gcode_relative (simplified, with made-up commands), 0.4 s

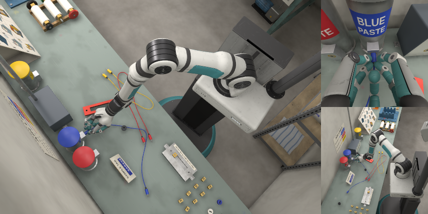R 564 -381 49, 74 -20 -65, -66 -43 -61, 20, tips 0 -24 147, 23 -8 147, 8 0 145, 12 -17 93, -8 -7 148. Base. Camera 712 -63 1323, -35 -9 -93, -62 77 16

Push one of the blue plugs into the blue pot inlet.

G91 G1 X0.0 Y0.0 Z0.0 A0.0 B0.0 C0.0 S25.4
M100 (middle) 9.1 14.6 4.1
M100 (little) -15.1 -3.7 3.5
